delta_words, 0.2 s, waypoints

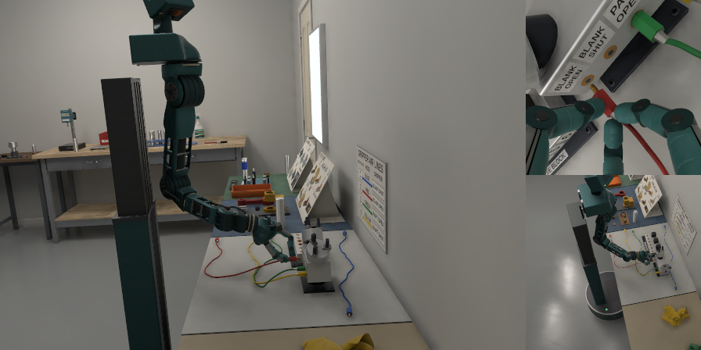R 47 575 1409, 59 81 2, -80 58 -17, 10, tips 0 -18 152, 9 5 149, -9 5 149. Base. Camera 646, -1 20 98, 100 6 0

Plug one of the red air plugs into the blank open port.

R right 5 tipaway 0 close 10t500501500i488492492m512492492
